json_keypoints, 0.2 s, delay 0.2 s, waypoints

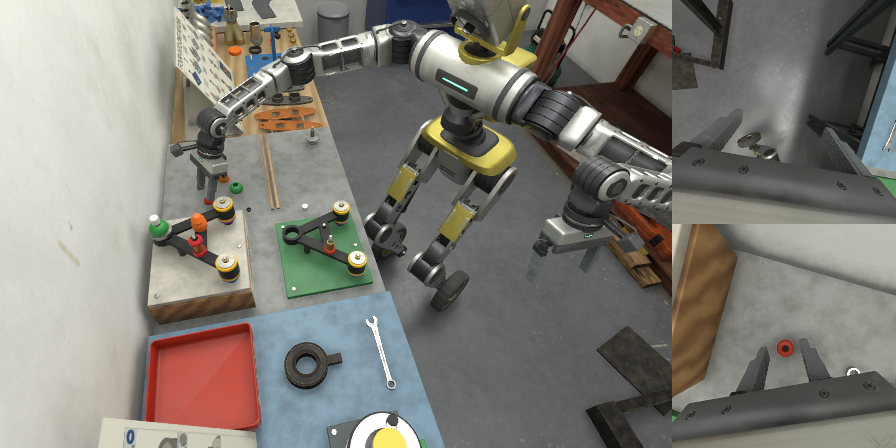R 656 -367 47, 34 0 -94, 0 -100 1, 43. L 303 434 208, 13 22 -97, 87 -50 0, 110. Base. Camera 914 416 836, -45 -45 -78, -73 68 3
{"right": {"points": [615.0, -366.4, 160.0, 655.8, -335.6, 47.0, 656.0, -398.1, 47.4]}, "left": {"points": [287.1, 407.5, 324.1, 358.8, 401.5, 208.1, 246.2, 466.6, 208.1]}, "base": [0.0, 0.0, 0.000]}

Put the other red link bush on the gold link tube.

{"right": {"points": [615.2, -366.4, 132.1, 655.8, -335.6, 19.1, 656.0, -398.1, 19.4]}, "left": {"points": [287.4, 407.0, 323.6, 359.6, 400.6, 208.0, 247.6, 466.6, 207.5]}, "base": [0.3, 0.0, 0.000]}
